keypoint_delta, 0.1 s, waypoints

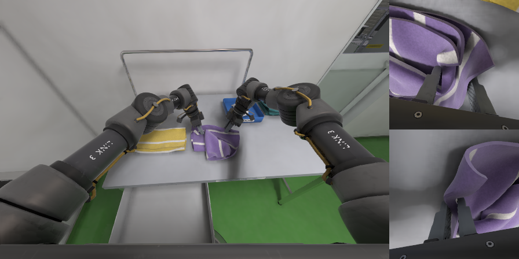R 187 568 526, -37 92 -14, 7 -12 -99, 12. L 41 570 527, 38 92 -9, -7 13 99, 40. Base. Head 0 47. Camera 1402, 0 73 68, 100 0 0

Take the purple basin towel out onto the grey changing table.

R500500500501499494500500505 L499502509499501510500499490 B500500500 E499500
